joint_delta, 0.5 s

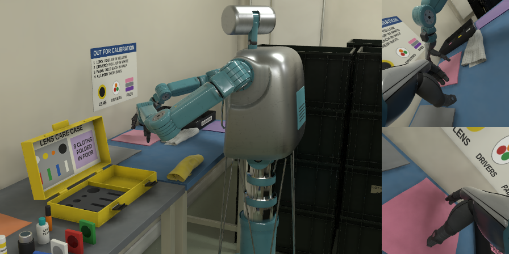R joints 75 21 -85 66 41 -56 58, 652 -133 871, 2 0 -100, 100 0 2, 96, tips 15 -12 123, 22 106 124, 4 106 126. L joints 54 32 -63 92 64 -41 -11, 530 39 887, 13 -22 -97, -51 82 -26, 40, tips 15 -19 124, 21 -74 125, 4 -74 125. Torso joints 324. Base. Camera -431 1766 1462, 38 -89 -26, -92 -40 1

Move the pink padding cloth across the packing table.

R489455501418504535476500t500500500i500500500m500500500 L500500500500500500500500t500500500i500500500m500500500 B500500500
